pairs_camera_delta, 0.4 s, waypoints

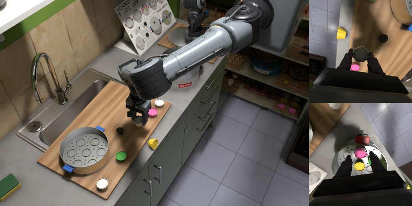R 193 -250 1552, 1 67 74, 48 65 -59, 53. L -65 69 1325, 0 67 74, -89 -33 31, 44. Base. Camera 1138, -1 -67 -74

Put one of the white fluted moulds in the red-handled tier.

R: position x=+36 y=-40 z=+21 rotation rx=+0.0 ry=+0.1 rz=-0.1 | L: position x=+64 y=-122 z=+65 rotation rx=+0.0 ry=-1.9 rz=-2.9 grip=-10 | base forward=+0 left=+0 turn_left=+0.0
